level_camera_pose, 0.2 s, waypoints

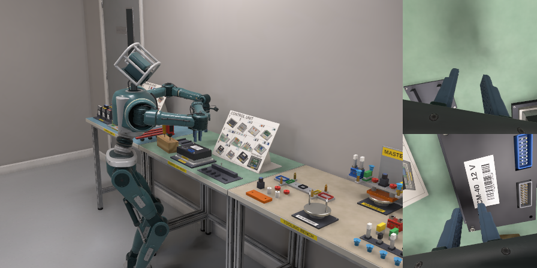R -25 766 2493, 0 100 0, -80 1 -60, 25. L 23 776 2750, 1 100 -1, 22 -1 -98, 35. Base. Camera 880, 0 28 96, 100 0 0
R494691873500600500420501440025 L506694938501600499522499402035 B500500500

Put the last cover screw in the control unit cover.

R501692860501600500419500441025 L506694937501600500522499403035
